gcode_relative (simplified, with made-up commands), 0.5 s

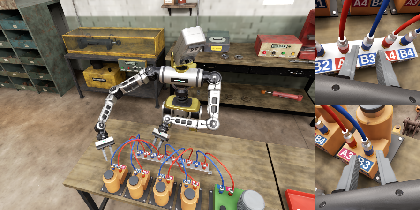R 621 -326 925, 61 55 -57, 67 -75 0, 29. L 456 -84 896, 71 -23 -66, -31 -95 0, 29. Base. Camera 1146 200 1838, -74 -27 -62, -29 95 -6

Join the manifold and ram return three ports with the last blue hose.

T1 G91 G1 X-90.1 Y-80.6 Z15.1 A-10.3 B11.7 C-1.1 S29.0
T2 G91 G1 X-50.6 Y16.4 Z37.1 A7.4 B21.4 C1.4 S69.1
